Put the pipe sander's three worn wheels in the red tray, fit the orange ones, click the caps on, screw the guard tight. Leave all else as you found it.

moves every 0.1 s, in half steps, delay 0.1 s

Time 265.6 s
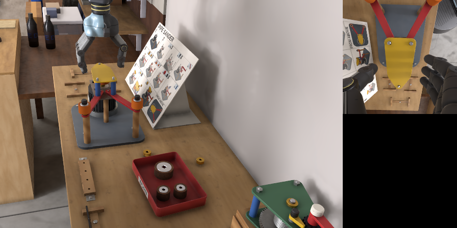C530 R449627549500600500405500469108t500433676i530567678m500565679r470567678e424494456

Rt500480500i500547484m500523499r500550480
Rt500484498i500534484r500535483
Rt500491498i500516489r500520487
Ri500508493r500508494
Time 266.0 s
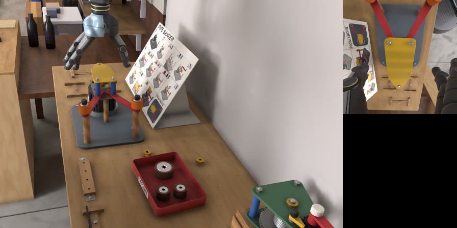C530 R449627549500600500405500469152t500411677i530618662m500590678r470620661e424494456

hold
R502498499t500501499m500498500
R510482493500506500500t500505500m500495500
R523464484500512500500t500508500m500492500r500502498
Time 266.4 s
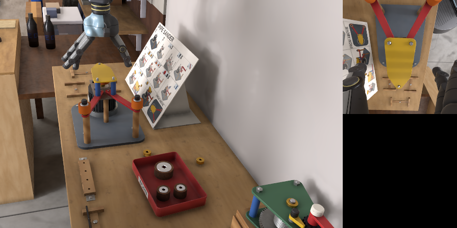C530 R449626549500600500405500470152t500409676i530622660m500589678r470623659e424494455

R552460463500520500500t500510500m500490500
R579470442500528500500t500510500m500490500
R600486431501536502500t500509499m500489499
R604500426500542500500t500507499m500489499
